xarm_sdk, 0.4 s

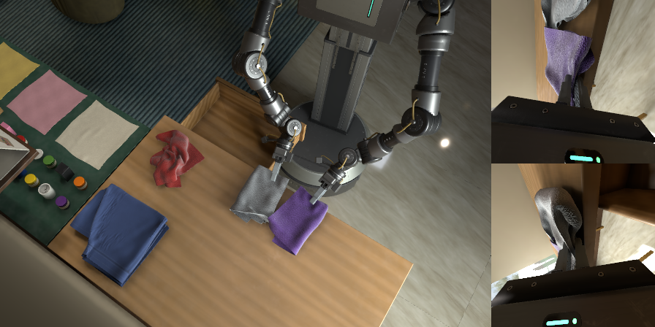R 601 -45 822, 88 7 -47, -46 -3 -88, 9. L 625 131 822, 84 -29 -47, -44 16 -88, 9. Base. Camera 1336 237 2482, -40 -22 -89, -43 90 -3
right.set_servo_cartesian([601.4, -45.1, 822.1, -117.8, 0.2, -85.3])
right.set_gripper_position(71)
left.set_servo_cartesian([625.0, 131.5, 822.3, -118.0, 0.3, -109.0])
left.set_gripper_position(67)
base.move(0.0, 0.0, 0.0)

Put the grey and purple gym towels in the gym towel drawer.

right.set_servo_cartesian([602.1, -45.3, 828.5, -118.5, 0.3, -85.3])
right.set_gripper_position(32)
left.set_servo_cartesian([626.0, 130.7, 829.1, -118.8, 0.2, -109.1])
left.set_gripper_position(38)
